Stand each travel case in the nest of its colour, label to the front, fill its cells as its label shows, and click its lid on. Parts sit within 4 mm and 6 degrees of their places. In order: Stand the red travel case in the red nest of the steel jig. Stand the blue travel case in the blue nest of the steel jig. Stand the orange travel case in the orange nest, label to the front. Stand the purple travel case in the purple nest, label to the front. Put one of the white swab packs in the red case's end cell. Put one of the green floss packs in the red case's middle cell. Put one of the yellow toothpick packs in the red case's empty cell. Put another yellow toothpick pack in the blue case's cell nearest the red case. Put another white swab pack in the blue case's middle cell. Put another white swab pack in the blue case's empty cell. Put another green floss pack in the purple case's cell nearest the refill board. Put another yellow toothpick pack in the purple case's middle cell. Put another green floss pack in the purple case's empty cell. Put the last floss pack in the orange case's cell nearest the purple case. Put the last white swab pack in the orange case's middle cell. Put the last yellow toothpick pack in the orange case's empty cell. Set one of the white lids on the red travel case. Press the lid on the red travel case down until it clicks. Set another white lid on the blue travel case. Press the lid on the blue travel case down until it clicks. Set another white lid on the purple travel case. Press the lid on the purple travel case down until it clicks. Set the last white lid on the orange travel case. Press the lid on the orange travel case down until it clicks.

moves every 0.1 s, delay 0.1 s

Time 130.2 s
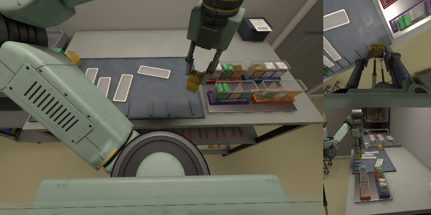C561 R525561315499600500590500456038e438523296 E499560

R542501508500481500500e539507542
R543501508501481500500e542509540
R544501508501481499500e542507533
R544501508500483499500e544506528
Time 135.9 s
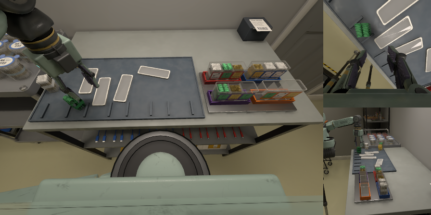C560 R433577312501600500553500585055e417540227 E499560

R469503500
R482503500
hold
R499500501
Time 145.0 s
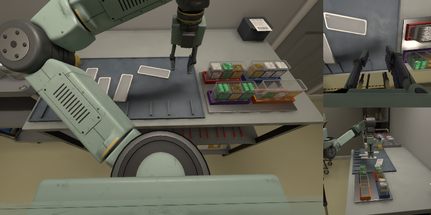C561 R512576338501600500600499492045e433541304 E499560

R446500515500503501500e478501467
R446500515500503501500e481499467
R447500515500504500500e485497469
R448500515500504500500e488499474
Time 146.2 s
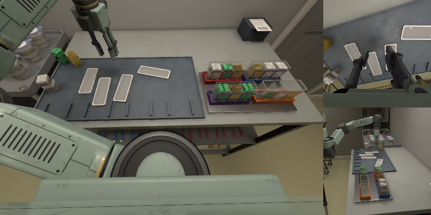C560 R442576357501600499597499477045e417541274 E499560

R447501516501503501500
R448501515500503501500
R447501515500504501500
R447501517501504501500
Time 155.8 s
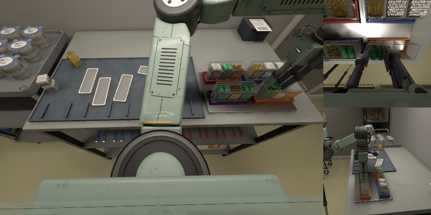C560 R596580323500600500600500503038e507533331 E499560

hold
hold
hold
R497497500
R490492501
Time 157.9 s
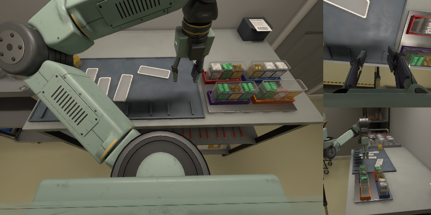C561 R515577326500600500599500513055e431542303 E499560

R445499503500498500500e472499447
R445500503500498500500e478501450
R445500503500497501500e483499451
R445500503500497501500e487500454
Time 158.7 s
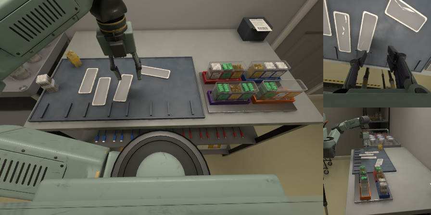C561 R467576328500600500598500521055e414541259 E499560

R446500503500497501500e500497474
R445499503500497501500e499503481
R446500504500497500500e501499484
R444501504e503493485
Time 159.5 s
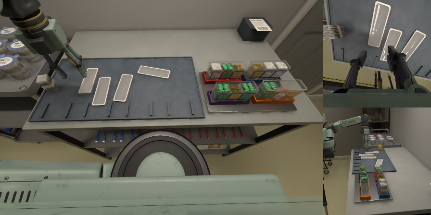C560 R419576330501600499596499529055e414541244 E499560

R447502504
R447502504500499501500
R455503504500499501500
R467504503
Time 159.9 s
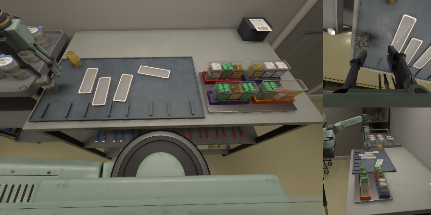C560 R395577331501600500595499531055e413543247 E499560

R483503503
R493501502
hold
hold
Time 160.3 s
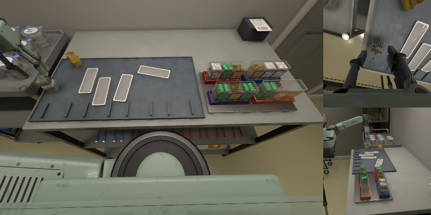C561 R385578331501600500595499531055e412544250 E499560

R501500501
R501503501
R500508502
R500512501500501500500
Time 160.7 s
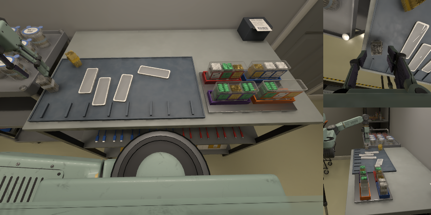C560 R386579332500600500595500531055e412544250 E499560

R500512501
R500510500
R500507500e500499498
R500505500e501496498
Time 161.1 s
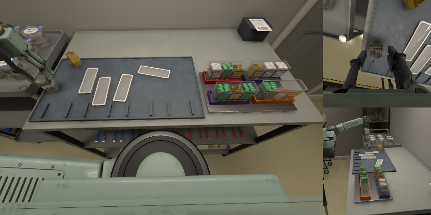C561 R385583332500600500595500530055e411547249 E499560

hold
hold
hold
R500499500500500500481
hold
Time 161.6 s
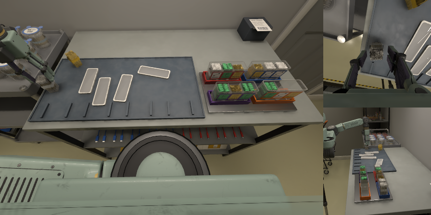C561 R385585332500600500595500530055e412546248 E499560

hold
hold
hold
hold
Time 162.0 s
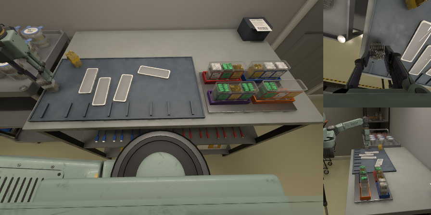C561 R385585332500600500595500530038e412546248 E499560

R501496500
R502487500
R509476500
R521467499
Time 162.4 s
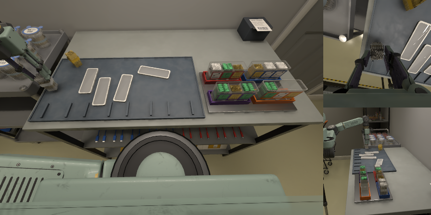C561 R386581332500600500595500530038e412545249 E499560

R533465498
R542469498500501500500
R548476498
R552482498500501500500e503494497
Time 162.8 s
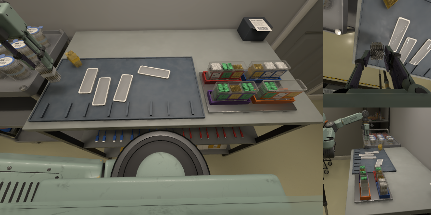C560 R401567331500600501596500529038e415537247 E499560

R554487497499502499500e501498500
R552491497499502499500e500500503
R554493497500502499500e500499506
R554494498500502499500e500500509
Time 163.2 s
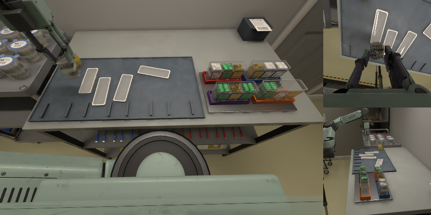C561 R424562330499600500596501527038e416535247 E499560

R554496498500503499500e500499512
R554497498e500499515
R555498498499502499500e500501520
R555499497499503499500e502500524
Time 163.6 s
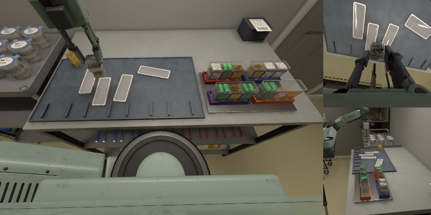C560 R447560329499600500597501524038e416534251 E499560

R555500498500503499500e503498525
R554500498500502499500e505497529
R555500498500502499500e508493530
R555501498500502499500e511493532
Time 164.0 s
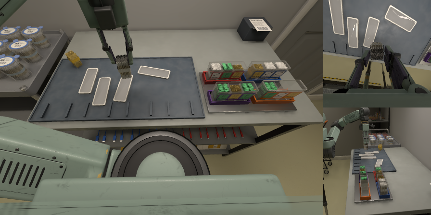C560 R471560329499600500598501520038e418533262 E499560

R554500497500502499500e514490532
R555500497500503499500
R555500498
R555500498500502499500e523491539
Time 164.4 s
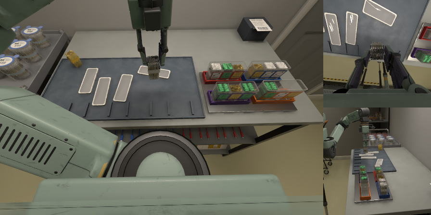C561 R494560328499600500599501517038e424527276 E499560

R555500498500503499500e525501550
R554501498e528503550
R554500498500502499500e534503549
R554500498500503499500e539505549
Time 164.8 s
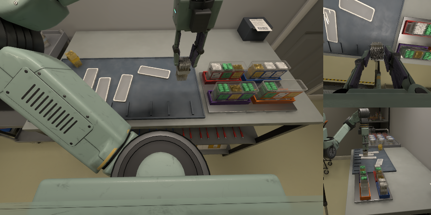C561 R518560327499600500599501514038e435525294 E499560

R553500498e542503543
R554500497500502499500e546503539
R554500497500502500500e548502533
R554501498500502499500e549498526
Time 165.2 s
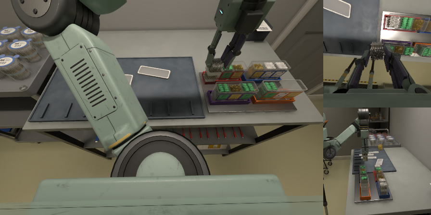C560 R542560326499600500599501510038e454526314 E499560

R555500498500503499500e552503526
R553500498e552503521
R554501498501502499500e552498513
R553501498501502499500e552502511
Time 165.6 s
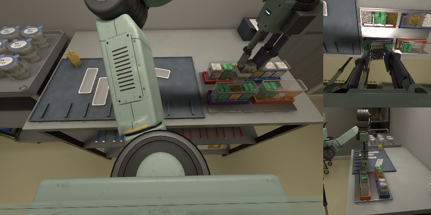C561 R565560325499600499600501507038e477526325 E499560

R554501497500502499500e556509511
R555502498500502499500e555507506
R553502498e552501499
R552501498501501499500e549500494
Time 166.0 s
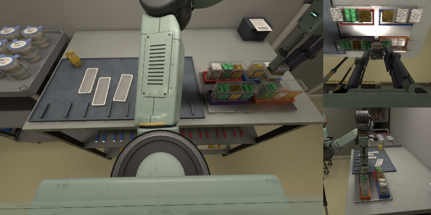C561 R589561324499600499600501504038e501528329 E499560

R544502499
R532503500
R518503501
R507501501
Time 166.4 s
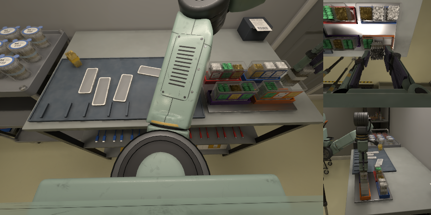C561 R606562323499600499600501503038e519528326 E499560

R501500501
hold
hold
hold
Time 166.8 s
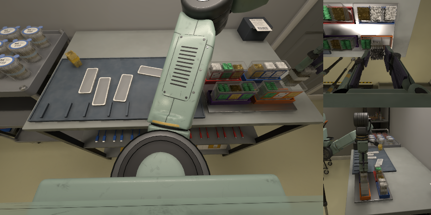C561 R606562323500600500600500503038e520528326 E499560

R500504501
R501509501
R501513500
R500514500
R499518500
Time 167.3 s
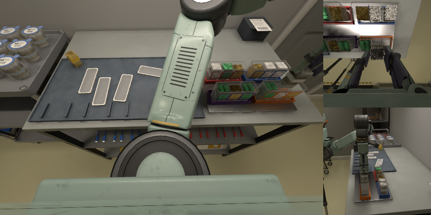C561 R607565323500600500600500503038e520529327 E499560

R500522500
R500525500
R500525499
R500519499
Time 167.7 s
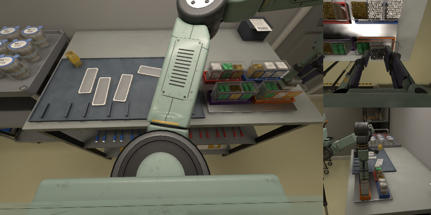C561 R607574323500600500600500503038e519533329 E499560

R500511500
hold
R500501500
hold
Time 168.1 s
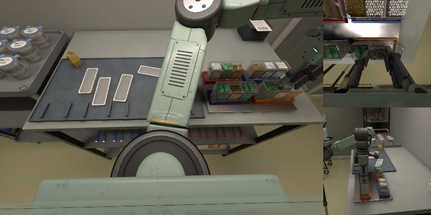C560 R607580323500600500600500503038e518535331 E499560

hold
R500501500500500500511
hold
hold
hold
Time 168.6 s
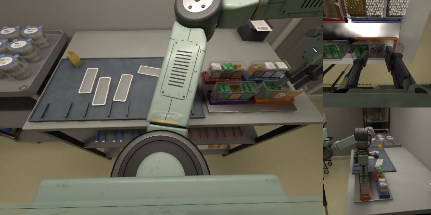C560 R607580323500600500600500503048e518535331 E499560

hold
hold
R496499502
R488496503
R474494506500501500506
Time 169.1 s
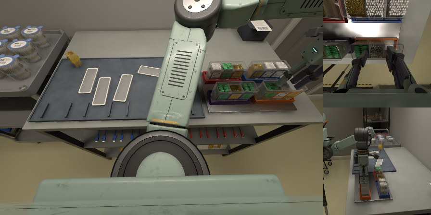C560 R606580323500600500600500503049e517535331 E499560

R459494509
R450496512500502501500e452502506
R446497513500504501500e449504504
R445498513500505501500e448507502
